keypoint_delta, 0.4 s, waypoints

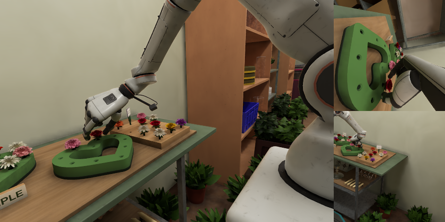R -286 240 674, -49 79 36, -63 -5 -77, 33, tips 20 28 176, 21 103 178, 9 62 94, -14 60 83, -31 58 75. Base. Camera 318, -1 24 97, 100 6 0

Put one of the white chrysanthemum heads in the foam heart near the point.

R500497500503500504497500497t501499500i500502500m500500510r500498508l500498507 B500500500
